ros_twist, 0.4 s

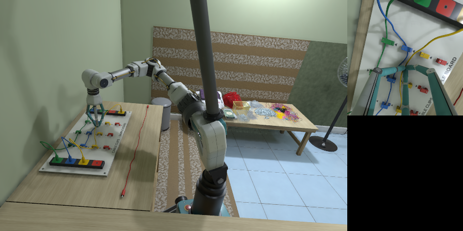R 596 -388 40, 0 -1 -100, -91 41 0, 0, tips 0 -6 201, 6 4 201, -3 4 201. Base. Camera 466 718 732, -25 -83 -49, -97 24 8

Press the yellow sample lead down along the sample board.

twist: {linear: {x: -0.084, y: 0.019, z: -0.020}, angular: {x: 0.00, y: 0.01, z: 0.26}}
gripper: {position: 0.005}
thumb: {thumb_x: 0.000, thumb_y: 0.000, thumb_z: 0.000}
index: {index_x: 0.000, index_y: 0.000, index_z: 0.000}
middle: {middle_x: 0.000, middle_y: 0.000, middle_z: 0.000}
cmd_vel: {linear: {x: 0.000, y: 0.000}, angular: {z: 0.000}}
